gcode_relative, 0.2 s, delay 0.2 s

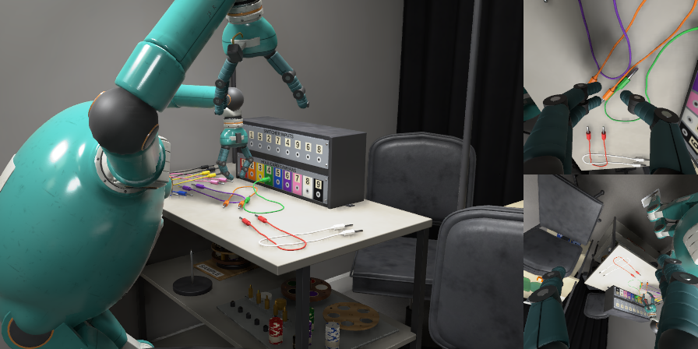R 280 -402 392, 24 25 -94, -83 55 -7, 126, tips 0 -75 146, 12 74 147, -12 74 147. L 431 313 93, 2 -7 -100, 99 14 1, 26, tips 0 22 145, 12 -21 146, -12 -21 147. Base. Camera -17 -1315 490, 30 92 -23, 95 -31 0

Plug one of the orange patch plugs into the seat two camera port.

T2 G91 G1 X-16.0 Y-14.0 Z-3.0 A0.1 B-0.3 C-11.9 S26.1
